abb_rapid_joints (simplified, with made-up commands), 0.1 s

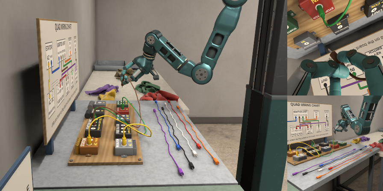R joints 21 12 118 -15 -112 -55, 513 -148 1057, 72 3 -70, 57 55 61, 11, tips 0 15 130, 11 7 152, -11 7 152. Torso joints 811. Base. Camera 551 1150 1310, -10 -97 -24, -100 9 3
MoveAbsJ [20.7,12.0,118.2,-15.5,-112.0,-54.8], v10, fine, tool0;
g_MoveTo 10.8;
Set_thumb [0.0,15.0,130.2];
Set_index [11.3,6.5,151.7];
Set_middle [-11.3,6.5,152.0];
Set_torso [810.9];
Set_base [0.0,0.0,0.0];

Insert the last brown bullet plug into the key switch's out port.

MoveAbsJ [23.5,8.6,119.6,0.4,-110.4,-49.1], v800, fine, tool0;
g_MoveTo 0.0;
Set_thumb [0.0,14.6,131.1];
Set_index [-4.7,-2.5,141.7];
Set_middle [5.8,-2.6,141.1];
